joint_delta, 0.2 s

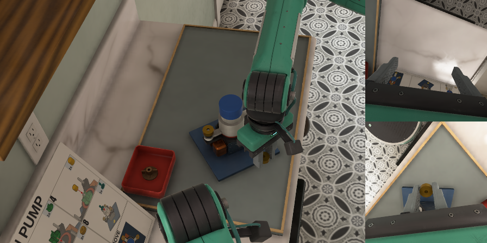R joints 92 38 -93 120 -89 88 -53, 475 -118 110, -1 1 -100, 72 70 0, 25. L joints 92 41 -77 103 -86 103 -117, 574 185 210, 0 0 -100, 0 100 0, 110. Torso joints 685. Base. Camera 495 464 980, 15 -60 -78, -99 -11 -10

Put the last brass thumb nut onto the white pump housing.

R521524512497527519210475 L499500499501499499500500 T501 B500500500
